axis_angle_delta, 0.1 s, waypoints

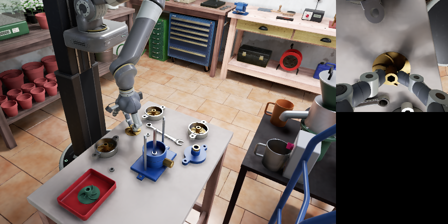R 415 -234 32, 5 9 -99, -88 48 0, 14, tips 0 -21 175, 30 117 164, 0 16 178, -30 117 164. Camera 889 -948 713, -32 75 -58, 90 42 5

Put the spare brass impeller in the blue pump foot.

position: 1.8 -0.2 0.4; rotation: -0.89 0.45 0.06 0.9; gripper: 0.0; thumb: 0.0 1.0 -0.4; index: 0.0 -1.1 0.7; middle: 0.0 -1.7 -0.7; ring: 0.0 -1.1 0.7
